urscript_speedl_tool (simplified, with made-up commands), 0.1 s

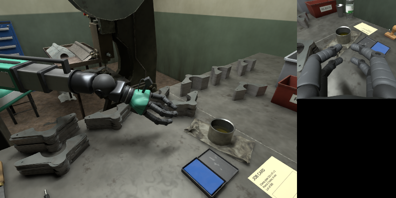R 76 341 465, 91 42 -8, -8 0 -100, 18, tips 19 -17 146, 18 17 146, -18 17 147, -18 -17 147. Camera 1220, 0 52 86, 100 1 0

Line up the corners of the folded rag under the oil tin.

speedl(in_tool([0.037, 0.030, -0.056, -0.08, 0.25, 0.04]), a=5)
rq_move(179)
set_thumb([0.000, -0.089, 0.000])
set_index([0.000, 0.084, 0.000])
set_middle([0.000, 0.087, 0.001])
set_ring([0.000, -0.086, 0.000])
